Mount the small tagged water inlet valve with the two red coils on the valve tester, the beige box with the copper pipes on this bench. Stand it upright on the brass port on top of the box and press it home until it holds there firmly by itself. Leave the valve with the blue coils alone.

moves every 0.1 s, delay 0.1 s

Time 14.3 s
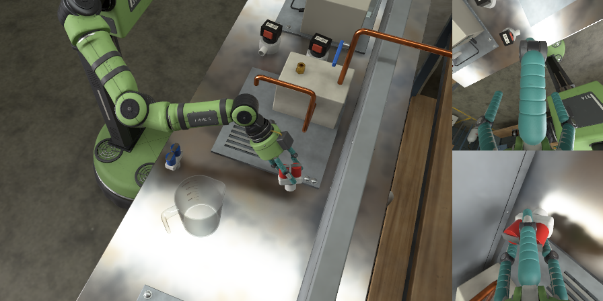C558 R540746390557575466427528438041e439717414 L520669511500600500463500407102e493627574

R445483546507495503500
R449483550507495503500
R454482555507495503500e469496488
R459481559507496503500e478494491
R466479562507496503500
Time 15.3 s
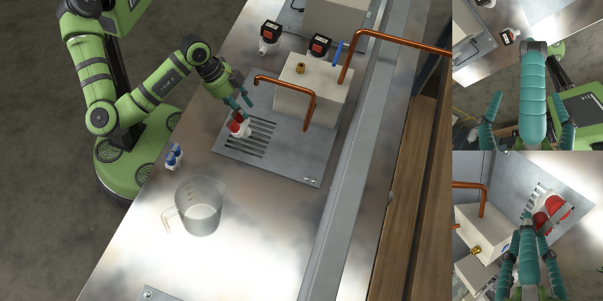C558 R512729434554583488432534435032e429716409 L520669511500600500463500407102e493627574

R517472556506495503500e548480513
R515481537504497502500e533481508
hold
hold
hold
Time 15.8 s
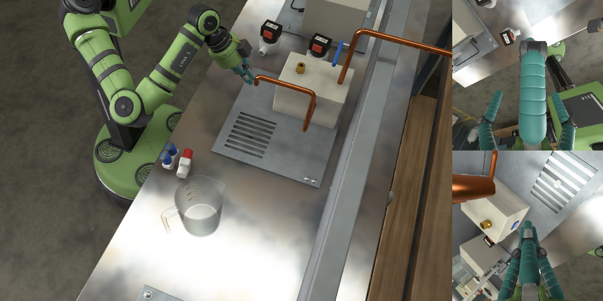C558 R516722448552585494434536434002e442711413 L520669511500600500463500407102e493627574

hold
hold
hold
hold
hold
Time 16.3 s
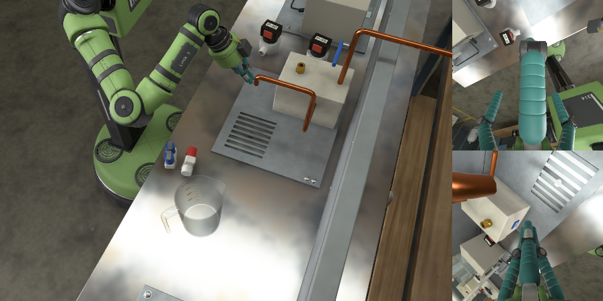C558 R516722448552585494434536434002e442711413 L520669511500600500463500407102e493627574

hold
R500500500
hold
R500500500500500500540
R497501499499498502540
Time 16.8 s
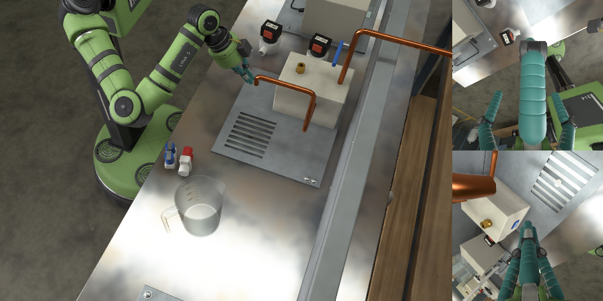C558 R516722448552585494434536434004e442711413 L520669511500600500463500407102e493627574

R492503496498497505540e498491496
R486505494496494510524e496484492
R480506492494492513500e494477489
R475507492493490516500e494475489
R471508491492489518500e495473490
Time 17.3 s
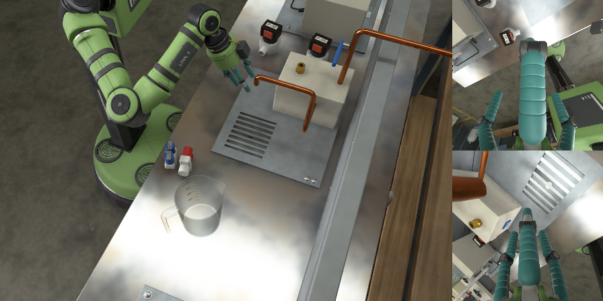C558 R511723446542590493436524427045e440705410 L520669511500600500463500407102e493627574

R469509490491489520500e497474492
R469510489491489521500e496474492
R470511489491488521500e497476494
R471512488491488520500e497478495
R472513487491488520500e499480497
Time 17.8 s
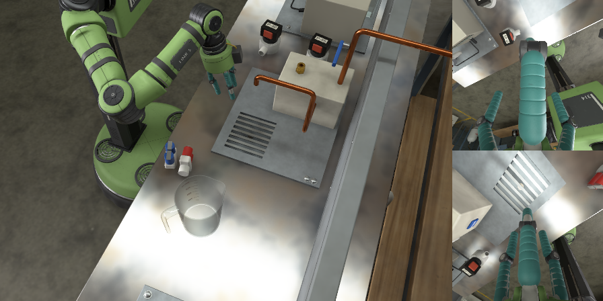C558 R499728442519597485445498417045e439695407 L520669511500600500463500407102e493627574

R473514485491488520500e498483497
R474515484491488521500e501483499
R476515482491488521500e501483499
R478516481491489520500e502486500
R479516479491489520500e504486501
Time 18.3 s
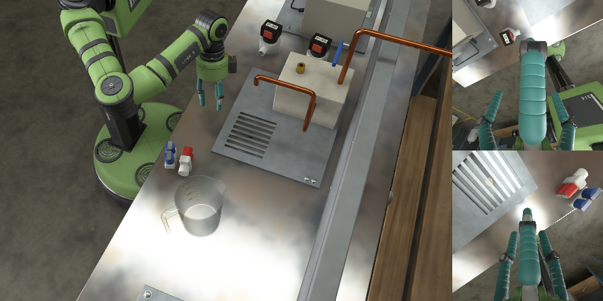C558 R490733435496596474463474411045e439689406 L520669511500600500463500407102e493627574

R481516478491489520500e505487502
R482516478491488520500e507488502
R484515476491488520500e507488504 Le501498501
R484515476491488520500e509489505
R486514477492489519500e509488505
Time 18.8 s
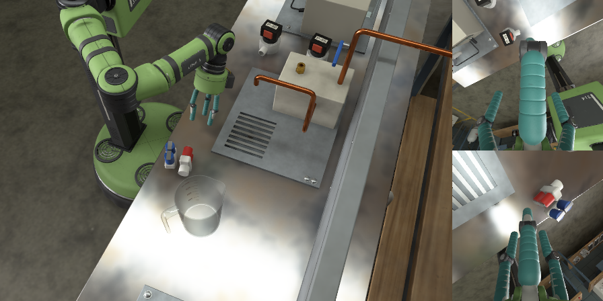C558 R483740426476588460486456411045e441684407 L520669511500600500463500407102e493627574

R487512479492490517500e510488506
R490510483494492514500e510490506
R492509486495493511500e508492505
R495507491496495508500e508494505
R496506494497496505500e506495504
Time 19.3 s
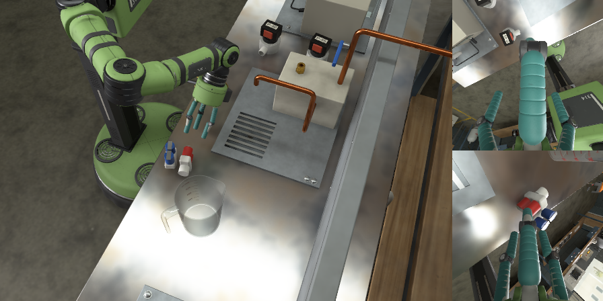C558 R479744419466579449505447415045e444680409 L520669511500600500463500407102e493627574

R498503496498498503500e503496502
hold
hold
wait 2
R498505498499502500500
R496511496497503500500e502501501
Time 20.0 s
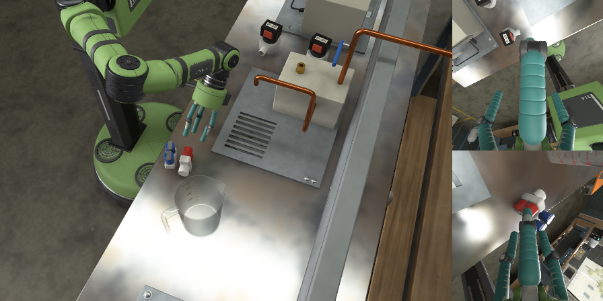C558 R479745418464577447508446416045e445680410 L520669511500600500463500407102e493627574

R494517492497504500500e503499502
R492519489497503500500e500501500
R491519488e497504498
R491518488e494507496
R491517489499501500500e494507496
